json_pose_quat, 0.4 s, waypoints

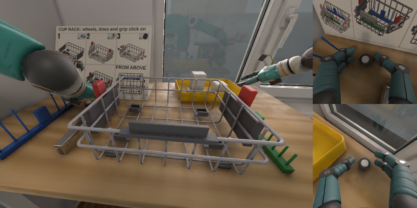R 593 -579 31, 79 8 -61, 26 -94 21, 46, tips 0 -33 145, 12 30 147, -12 31 146. L 628 111 30, 78 8 -62, -6 -98 -20, 45, tips 0 32 146, 12 -31 147, -12 -31 147. Base. Head -16 31. Camera 194 -25 231, 82 -24 -51, -28 -96 0
{"right": {"position": [0.593, -0.579, 0.031], "rotation": [0.035, 0.882, 0.167, 0.439], "gripper": 0.046, "thumb": [0.000, -0.033, 0.145], "index": [0.012, 0.030, 0.147], "middle": [-0.012, 0.031, 0.146]}, "left": {"position": [0.628, 0.111, 0.030], "rotation": [0.077, -0.896, 0.073, -0.431], "gripper": 0.045, "thumb": [0.000, 0.032, 0.146], "index": [0.012, -0.031, 0.147], "middle": [-0.012, -0.031, 0.147]}, "base": [0.000, 0.000, 0.000], "head": [-0.286, 0.540]}

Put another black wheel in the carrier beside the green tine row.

{"right": {"position": [0.593, -0.579, 0.019], "rotation": [0.034, 0.883, 0.166, 0.438], "middle": [-0.012, 0.031, 0.147]}, "left": {"position": [0.628, 0.111, 0.017], "rotation": [0.076, -0.896, 0.073, -0.431], "middle": [-0.012, -0.030, 0.147]}}
